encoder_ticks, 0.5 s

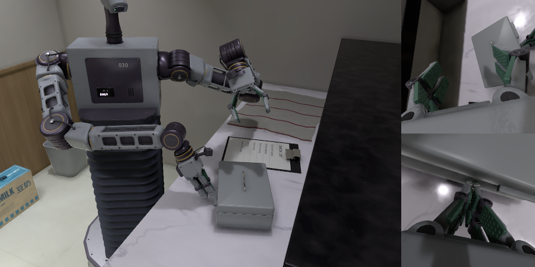R joints 67 -12 -79 71 -121 67 -3, 496 343 940, 16 47 -87, 98 -15 10, 3. L joints -29 62 62 142 -116 92 4, 432 488 1199, 70 20 -68, -12 -91 -39, 90. Torso joints 369. Camera 1341 253 1638, -87 7 -49, 7 100 1
2807,1916,1144,2860,668,2808,2019,3,1723,2748,2757,3658,727,3097,2092,90,369

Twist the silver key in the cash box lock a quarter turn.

2812,1917,1135,2865,662,2803,2028,0,1723,2746,2758,3659,727,3098,2091,90,369
